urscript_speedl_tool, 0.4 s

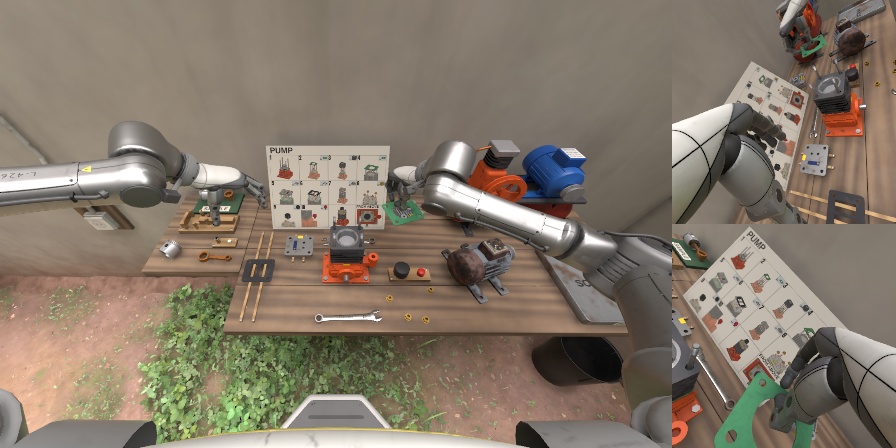R 170 490 508, -1 100 3, -40 -3 92, 1, tips 18 39 123, 19 63 124, 7 48 68, -11 47 60. L -234 432 415, 0 100 0, -79 0 -62, 99, tips 9 7 134, 25 -109 135, 7 -109 136, -11 -109 131. Base. Head 0 49. Camera 712, 0 75 66, 100 0 0

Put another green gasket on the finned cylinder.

speedl(in_tool([0.227, 0.018, -0.053, -0.02, -0.01, 0.59]), a=5) # right
rq_move(254) # right
set_thumb([0.000, 0.000, 0.000]) # right
set_index([0.000, 0.000, 0.000]) # right
set_middle([0.000, 0.000, 0.000]) # right
set_ring([0.000, 0.000, 0.000]) # right
speedl(in_tool([-0.001, 0.001, 0.001, 0.00, 0.00, 0.00]), a=5) # left
rq_move(10) # left
set_thumb([0.000, 0.000, 0.000]) # left
set_index([0.000, 0.000, 0.000]) # left
set_middle([0.000, 0.000, 0.000]) # left
set_ring([0.000, 0.000, 0.000]) # left
set_base([0.000, 0.000, 0.000])
set_head([0.00, 0.00])
